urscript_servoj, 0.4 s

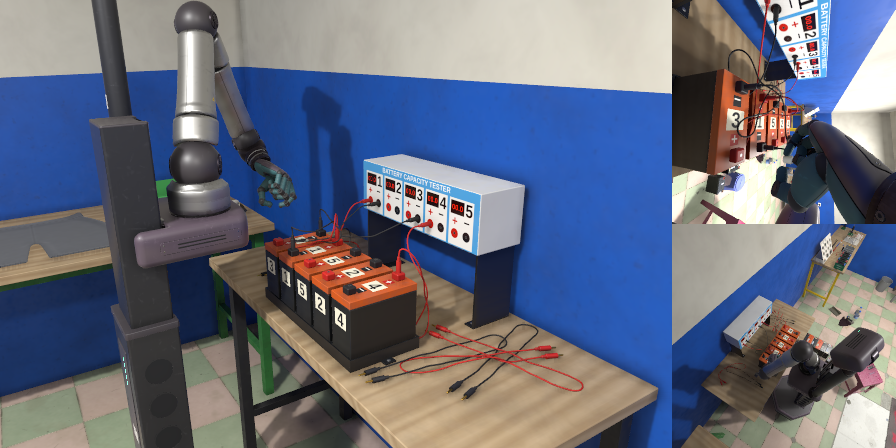R joints -61 27 -16 125 146 -72 -80, 277 61 1088, -45 -49 -75, 70 -71 5, 8, tips 18 31 106, 18 64 108, 6 43 74, -10 40 66, -21 40 59. Torso joints 828. Base. Camera -305 -1214 1502, 49 81 -32, 85 -52 -2
servoj([-1.0589, 0.4784, -0.2742, 2.1880, 2.5450, -1.2620, -1.3902])
rq_move(234)
set_thumb([0.018, 0.031, 0.106])
set_index([0.018, 0.064, 0.108])
set_middle([0.006, 0.043, 0.074])
set_ring([-0.010, 0.040, 0.066])
set_little([-0.021, 0.040, 0.059])
set_torso([0.828])
set_base([0.000, 0.000, 0.0000])

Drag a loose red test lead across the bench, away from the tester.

servoj([-1.1494, 0.3824, -0.3544, 2.2143, 2.4903, -1.0074, -0.9866])
set_thumb([0.018, 0.031, 0.107])
set_index([0.018, 0.063, 0.108])
set_middle([0.006, 0.044, 0.074])
